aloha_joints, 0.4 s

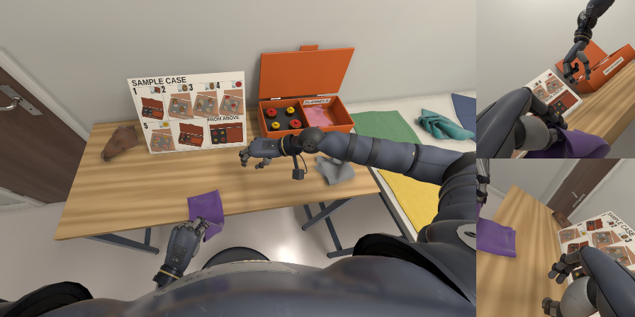R joints 47 57 -77 113 82 -28 -28, 435 -101 964, 9 24 -96, 33 91 26, 28, tips 15 25 124, 24 69 125, 6 69 125, -10 40 66, -22 39 59. L joints -43 37 -37 126 67 26 -65, 257 76 940, 63 -32 -71, -63 32 -71, 0, tips 13 -41 125, 25 -50 125, 6 -52 126, -10 -43 56, -22 -42 51. Torso joints 829. Base. Head -8 58. Camera 118 -10 1526, 52 -7 -85, -14 -99 0
[-0.748, 0.642, -0.654, 2.198, 1.166, 0.455, -1.136, 0.00, 0.013, -0.041, 0.125, 0.025, -0.050, 0.125, 0.006, -0.052, 0.126, -0.010, -0.043, 0.056, -0.022, -0.042, 0.051, 0.823, 0.994, -1.339, 1.976, 1.426, -0.492, -0.487, 0.30, 0.015, 0.025, 0.124, 0.024, 0.069, 0.125, 0.006, 0.069, 0.125, -0.010, 0.040, 0.066, -0.022, 0.039, 0.059, 0.829, 0.000, 0.000, 0.000, -0.138, 1.013]

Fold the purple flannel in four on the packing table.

[-0.802, 0.534, -0.388, 2.285, 1.246, -0.040, -1.203, 0.00, 0.021, -0.087, 0.098, 0.016, -0.028, 0.114, 0.004, -0.030, 0.112, -0.010, -0.043, 0.056, -0.021, -0.041, 0.051, 0.821, 1.003, -1.338, 1.982, 1.432, -0.488, -0.495, 0.30, 0.015, 0.025, 0.124, 0.024, 0.069, 0.125, 0.006, 0.069, 0.125, -0.010, 0.040, 0.066, -0.021, 0.039, 0.058, 0.828, 0.000, 0.000, 0.000, -0.139, 1.012]
